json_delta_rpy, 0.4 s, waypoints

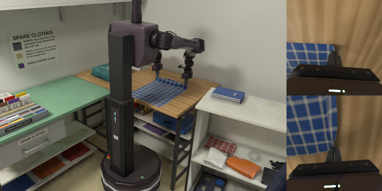R 564 -138 841, 3 6 -100, 100 0 3, 3. L 553 164 842, 3 -6 -100, 100 0 3, 3. Base. Camera -1178 -1075 1661, 70 57 -43, 64 -77 2

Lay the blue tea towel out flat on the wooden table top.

{"right": {"position": {"x": -105.7, "y": -5.6, "z": 116.8}, "rotation": {"roll": 4.2, "pitch": -11.1, "yaw": 0.4}, "grip": 0.05}, "left": {"position": {"x": -109.0, "y": -3.0, "z": 115.8}, "rotation": {"roll": -4.4, "pitch": -11.0, "yaw": 0.0}, "grip": 0.00}}
